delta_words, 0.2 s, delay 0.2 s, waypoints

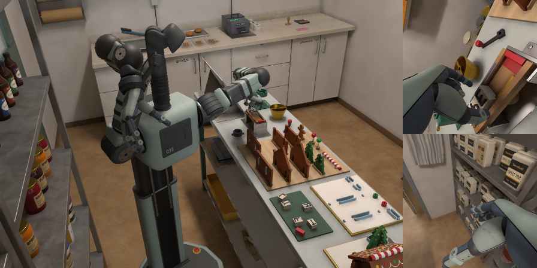R -134 424 693, 61 74 -28, -57 16 -81, 81, tips 13 -10 103, 18 89 104, 3 90 105, -11 90 102. L 250 949 1768, -7 97 25, -96 0 -27, 32, tips 13 -8 104, 13 -70 105, 5 -36 62, -8 -34 55. Base. Camera 1048, -3 53 85, 100 6 0

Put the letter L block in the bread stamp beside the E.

R near 1 tipaway 0 L right 32 up 43 near 30 tipaway 3 ccw 2 tipright 6 open 1t500500500i500500500m500500500r500499499 B500500500
